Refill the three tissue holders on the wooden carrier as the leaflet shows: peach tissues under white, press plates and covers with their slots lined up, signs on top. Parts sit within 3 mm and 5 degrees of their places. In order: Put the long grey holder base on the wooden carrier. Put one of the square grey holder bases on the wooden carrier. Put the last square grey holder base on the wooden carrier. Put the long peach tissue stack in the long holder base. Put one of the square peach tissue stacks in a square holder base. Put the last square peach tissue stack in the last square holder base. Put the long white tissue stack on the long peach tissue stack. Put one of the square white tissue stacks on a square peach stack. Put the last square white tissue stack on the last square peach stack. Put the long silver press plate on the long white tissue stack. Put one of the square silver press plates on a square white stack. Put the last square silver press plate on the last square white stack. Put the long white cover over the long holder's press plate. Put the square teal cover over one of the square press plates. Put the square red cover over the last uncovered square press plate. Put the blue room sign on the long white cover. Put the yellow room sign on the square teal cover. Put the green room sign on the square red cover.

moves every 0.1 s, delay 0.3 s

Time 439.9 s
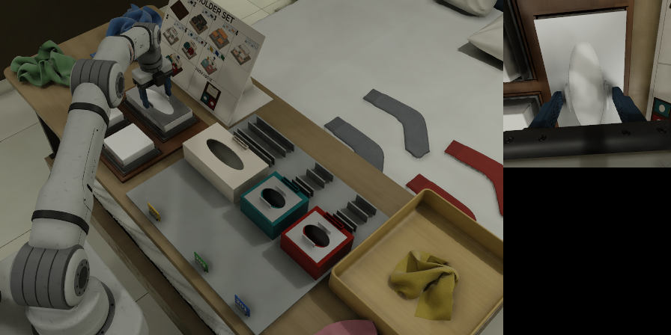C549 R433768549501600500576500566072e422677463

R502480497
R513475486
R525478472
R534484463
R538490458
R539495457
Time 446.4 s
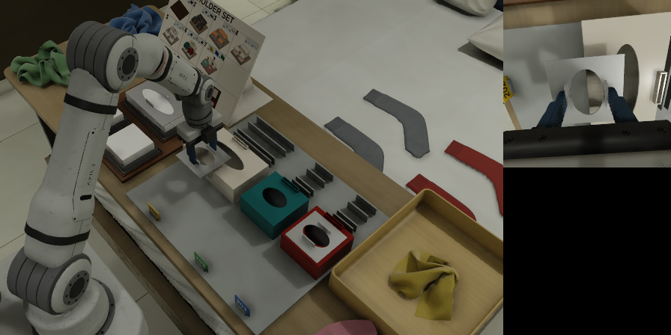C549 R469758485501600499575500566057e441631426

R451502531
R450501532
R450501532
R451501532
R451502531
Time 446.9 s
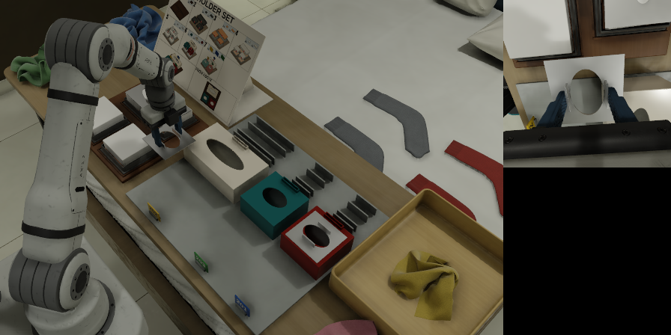C549 R444759501501600499575500566057e429635435

R451501531
R451501531
R451501532
R451501532
R451501531500500501500
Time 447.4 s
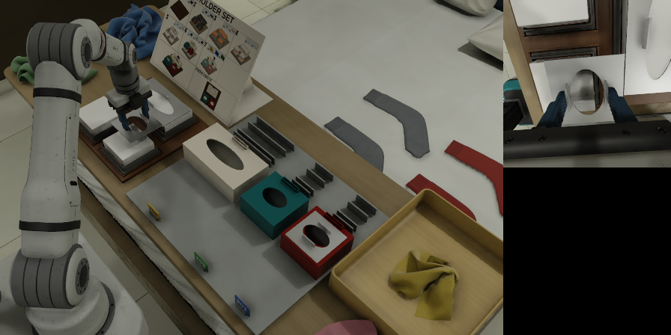C549 R420759518501600499575500566057e416642444

R453502529
R458505527
R470509520
R482512511
R493508504
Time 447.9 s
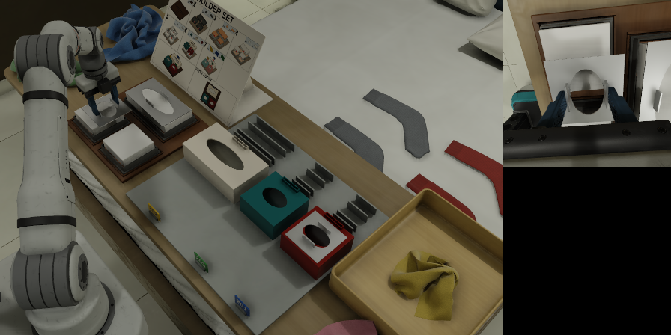C549 R396760534501600499576500565057e404654453

hold
hold
hold
hold
R500505500
R500509500
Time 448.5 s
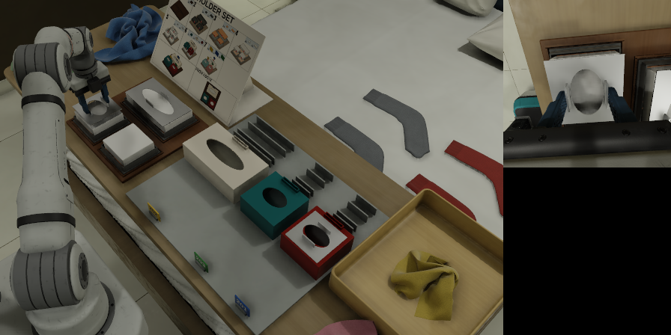C549 R389764538500600499576500565057e399662457

R500512500500500499500
R500509500500500499514
R500505500
hold
R500500500
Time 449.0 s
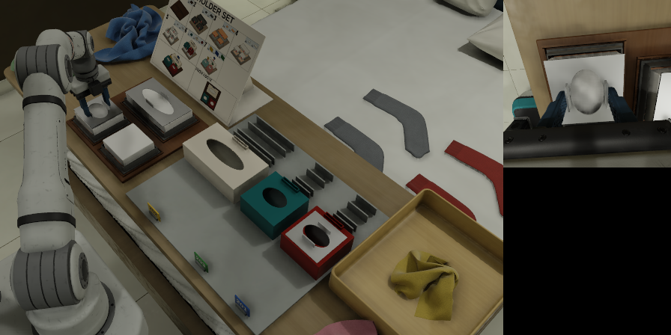C549 R389768538501600499576500565057e399664457

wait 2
R501490500
R504480497
R516475488501500500503
R531479477
R542486470
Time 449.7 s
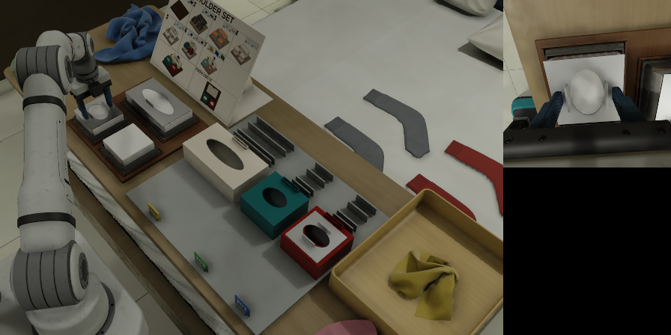C549 R389768538501600499576500565071e399664458

R547492467
R548496465
R548496465
R548496465
R548497466
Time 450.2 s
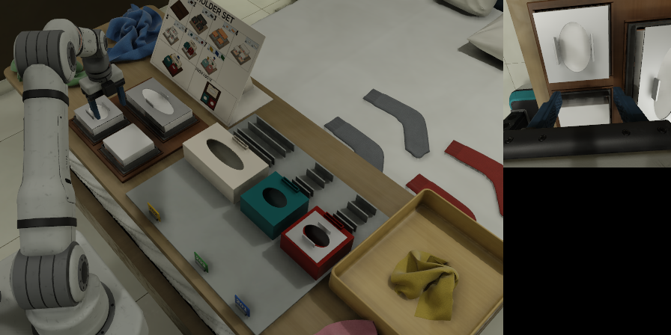C549 R404759527501600500576499565074e407648449

R548497466
R548497465
R548496465
R549496465
R548496465
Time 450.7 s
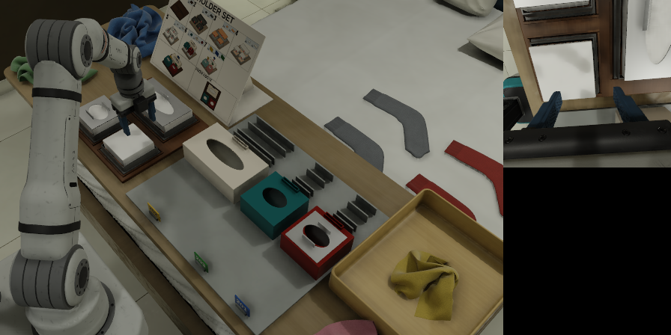C549 R428757509501600500575499566074e419637439

R548497465
R548496465
R548497465
R548496466
R548497466
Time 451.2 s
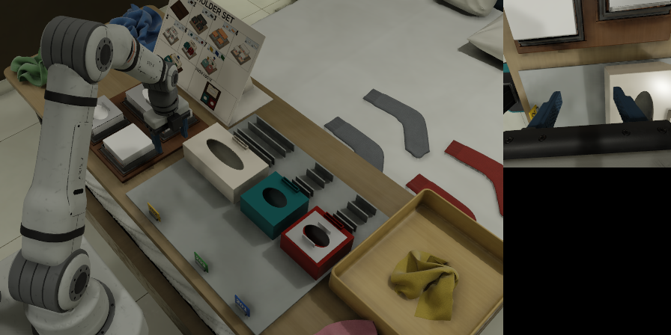C549 R452755491501600500575499566074e431630429

R548496466
R548496465
R548496465
R548497465
R548497466
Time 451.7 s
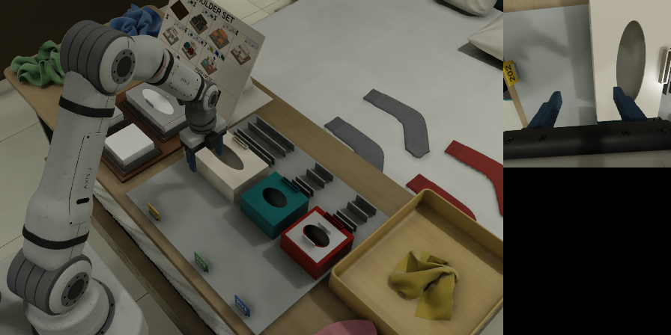C549 R476754473501600500575500566074e442626419

R548497465
R548496465
R548496465
R548497466
R548497466
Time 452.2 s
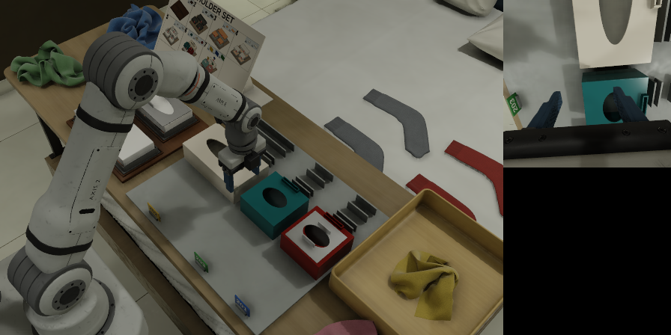C549 R500752455501600500575500566074e453626410

R548497465
R548497465
R546498467
R542500471
R530506479
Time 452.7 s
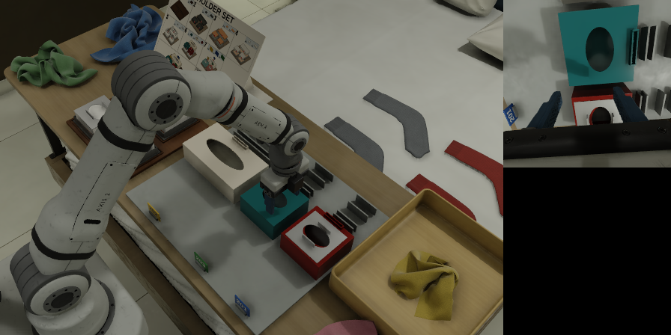C549 R524750437501600500575500566074e465629401

R517510487500500500500
R506508495
R502503499
R500500500
hold
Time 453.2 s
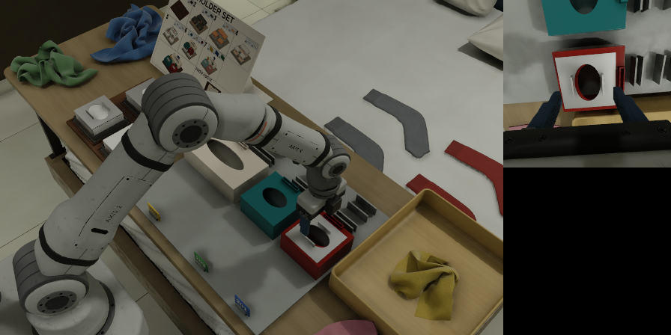C549 R541752423500600500576500566074e475634395

hold
R500507500
R500514500
R500519500
R500519500
R499517499
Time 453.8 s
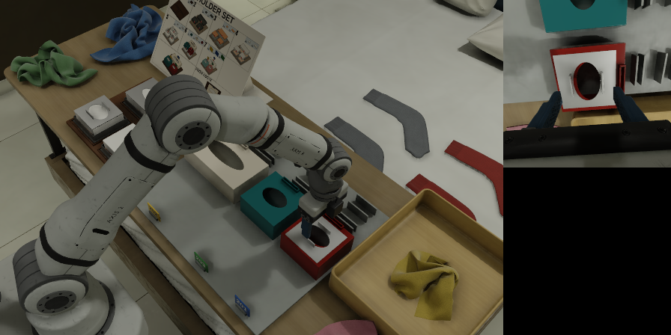C549 R542754423501600500575500566074e476635395

R500514500
R500509500
R500506500
hold
hold
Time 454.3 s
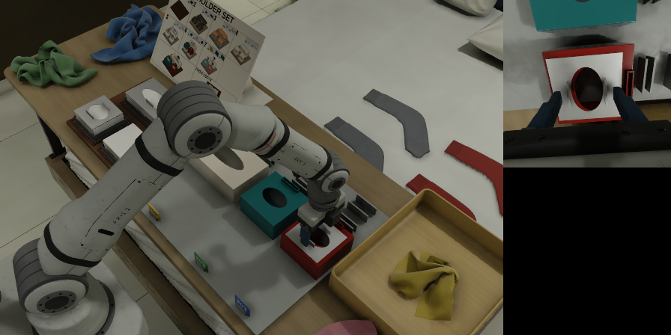C549 R542763423500600500575500566074e479639397

R500500500500500500470
hold
hold
hold
hold
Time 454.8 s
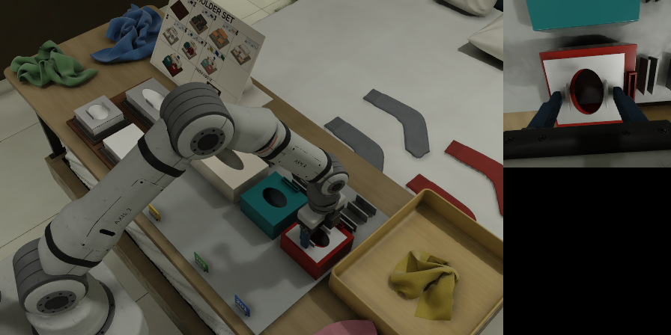C549 R542764423500600500575500566073e480640397

hold
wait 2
R499489500
R495480502
R482478511
R466485521
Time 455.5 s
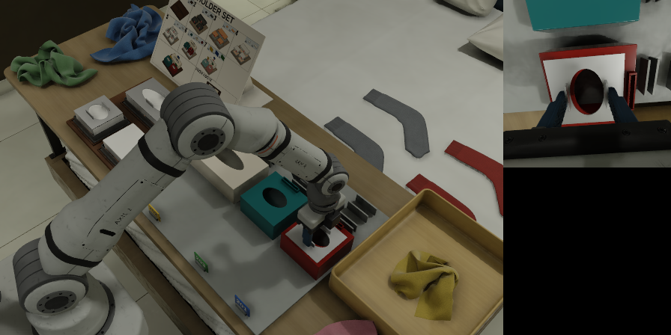C549 R542764423500600500575500566057e480640397

R456492529
R452497531
R451501531
R451502531
R451502531
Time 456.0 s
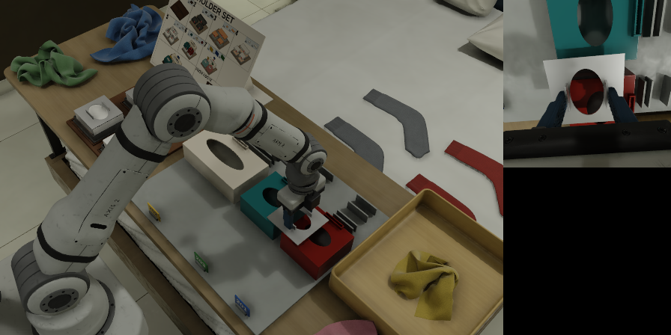C549 R528757432501600500575500566057e471633400

R451501531
R451501530
R451501531
R451501531
R451501531
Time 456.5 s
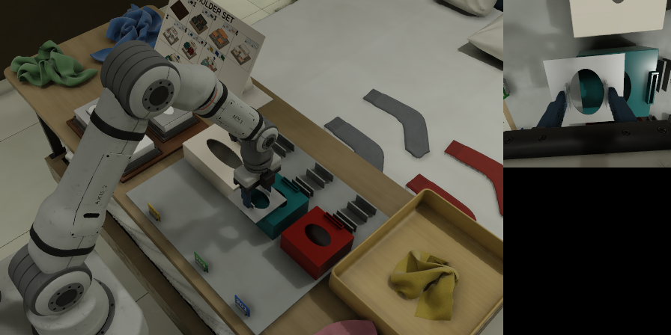C549 R504758449501600500575500566057e459628408

R451501531
R451502531
R451502531
R451502531
R452501531
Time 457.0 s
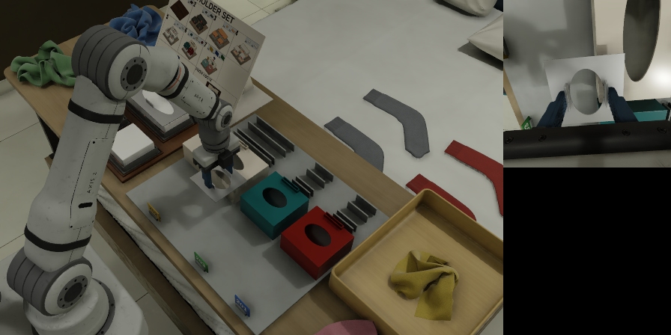C549 R480758465501600500575500566057e447627416

R452501531
R452501532
R451502531
R451502531
R451501531
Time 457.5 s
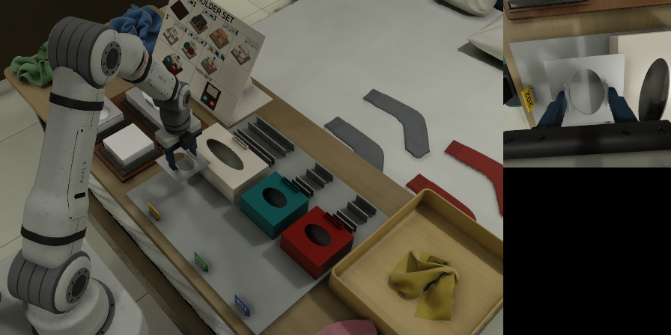C549 R455759481501600500575499566057e435628425

R451501531
R451501531
R454503530
R459504527
R471509519
